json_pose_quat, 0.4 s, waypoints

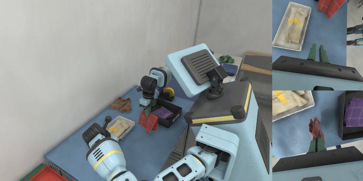R 454 72 153, -1 2 -100, -7 -100 -2, 4. L 480 341 140, -1 -64 -77, -100 0 0, 13. Base. Camera 37 838 821, 47 -72 -50, -84 -54 -1
{"right": {"position": [0.454, 0.072, 0.153], "rotation": [0.009, -0.999, 0.037, 0.003], "gripper": 0.004}, "left": {"position": [0.480, 0.341, 0.140], "rotation": [0.244, 0.664, -0.665, 0.240], "gripper": 0.013}, "base": [0.000, 0.000, 0.000]}

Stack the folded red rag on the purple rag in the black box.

{"right": {"position": [0.466, -0.080, 0.134], "rotation": [0.089, -0.993, 0.082, -0.006], "gripper": 0.000}}
